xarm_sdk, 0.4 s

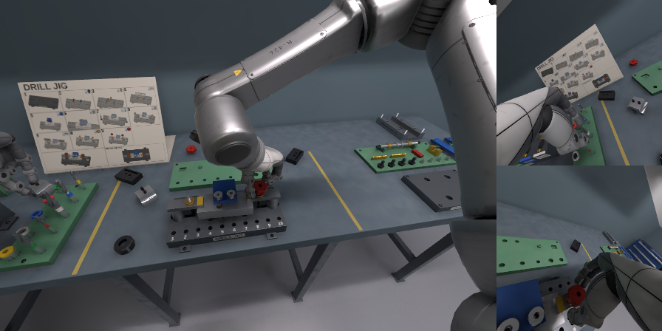R 450 -90 117, -1 0 -100, 63 -77 -1, 47, tips 13 19 134, 26 82 136, 7 82 135, -11 44 71. L 462 381 192, 0 0 -100, -97 -23 0, 6, tips 16 -34 134, 17 -67 135, 7 -47 80, -11 -43 71. Base. Head -9 41. Camera 137 -10 465, 74 -12 -66, -16 -99 0
right.set_servo_cartesian([450.4, -89.9, 116.8, -179.6, 0.5, 39.3])
right.set_gripper_position(386)
right.move_thumb(13.4, 19.0, 134.3)
right.move_index(25.6, 82.3, 135.5)
right.move_middle(6.9, 82.2, 135.1)
right.move_ring(-10.6, 43.7, 71.2)
left.set_servo_cartesian([461.6, 380.6, 192.0, -179.9, -0.1, -76.8])
left.set_gripper_position(53)
left.move_thumb(15.8, -34.2, 134.4)
left.move_index(16.5, -67.2, 135.2)
left.move_middle(7.2, -46.6, 79.9)
left.move_ring(-10.8, -43.3, 71.3)
base.move(0.0, 0.0, 0.0)
head.move(-9.0, 41.0)

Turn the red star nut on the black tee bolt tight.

right.set_servo_cartesian([451.0, -89.5, 116.5, -179.6, 0.2, 93.0])
right.move_thumb(13.2, 18.5, 134.3)
right.move_ring(-10.6, 44.0, 70.5)
left.set_servo_cartesian([461.6, 380.1, 192.1, -179.8, -0.1, -76.8])
left.set_gripper_position(52)
left.move_thumb(15.8, -34.2, 133.6)
left.move_index(16.4, -67.0, 135.1)
left.move_middle(7.1, -46.6, 80.1)
left.move_ring(-10.8, -43.3, 71.4)
base.move(0.1, 0.0, 0.0)
head.move(-8.8, 41.0)
